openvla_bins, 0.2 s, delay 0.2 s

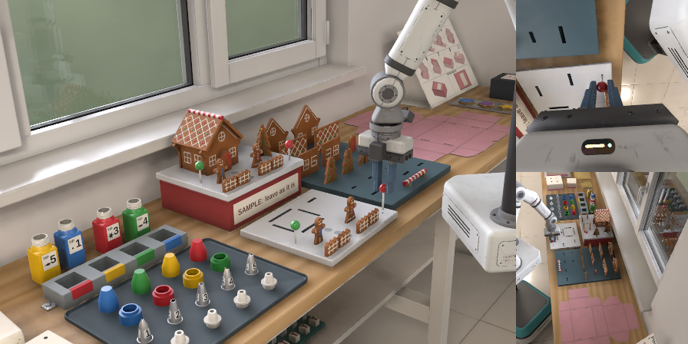R 283 33 1415, 4 93 36, 78 20 -60, 20. Base. Camera 639, -4 -93 -36

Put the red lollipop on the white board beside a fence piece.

128 129 128 128 128 128 39 128 128 128
